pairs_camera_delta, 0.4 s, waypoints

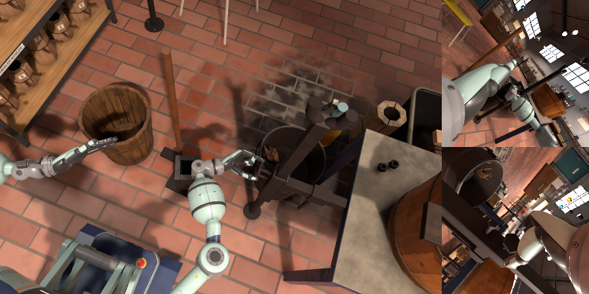R 137 79 1153, 93 34 -14, 36 -75 55, 45, tips 15 4 125, 15 85 126, 6 43 74, -10 40 66. L -370 64 946, 89 44 -13, -45 80 -40, 28, tips 55 -104 75, 26 -140 101, 5 -154 102, -18 -145 97. Camera 1719, 7 -39 -92

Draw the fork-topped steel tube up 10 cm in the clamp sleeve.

R: position x=+2 y=+1 z=-1 grip=-4 thumb thumb_x=+0 thumb_y=+5 thumb_z=+0 index index_x=+0 index_y=-2 index_z=+0 middle middle_x=+0 middle_y=+1 middle_z=+0 ring ring_x=+0 ring_y=+1 ring_z=-1 | L: position x=+0 y=+0 z=+0 grip=+1 thumb thumb_x=+0 thumb_y=+0 thumb_z=+0 index index_x=+1 index_y=-2 index_z=-3 middle middle_x=+0 middle_y=+0 middle_z=+0 ring ring_x=+0 ring_y=+0 ring_z=+0
